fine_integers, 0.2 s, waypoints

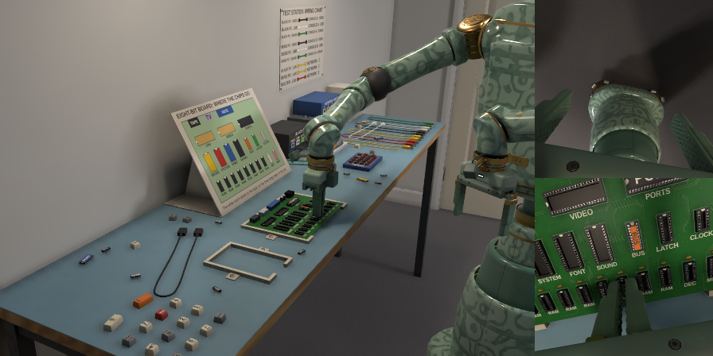R 578 -252 25, 1 0 -100, -86 -50 0, 6. L 397 96 95, 1 0 -100, -1 -100 0, 110. Base. Camera 1337 757 574, -48 -81 -34, -86 51 0
57848,-25220,2495,27234,-15632,115,636,39715,9615,9498,31377,-197,185,11000,0,0,0

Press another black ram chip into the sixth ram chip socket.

57863,-25217,739,27249,-15602,50,0,39915,9578,9476,31336,-276,227,11000,4,13,5
